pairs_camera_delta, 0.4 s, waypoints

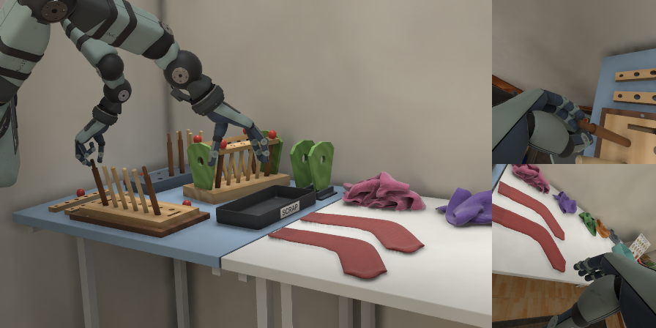R -17 -10 1360, 4 98 21, 96 -9 25, 81, tips 13 -10 103, 18 89 104, 3 90 105, -11 90 102. L -398 -10 1861, 12 91 40, 96 -22 20, 18, tips 13 -24 105, 21 -57 106, 5 -51 105, -8 -36 48. Base. Camera 531, -4 -98 -21

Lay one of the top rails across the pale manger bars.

R: position x=+0 y=+0 z=+0 | L: position x=-13 y=-27 z=+16 rotation rx=-0.8 ry=+9.0 rz=+4.6 grip=+22 thumb thumb_x=+0 thumb_y=+11 thumb_z=+0 index index_x=-1 index_y=-9 index_z=-1 middle middle_x=+0 middle_y=-14 middle_z=+0 ring ring_x=+0 ring_y=+2 ring_z=+7 | base forward=+0 left=+0 turn_left=+0.0
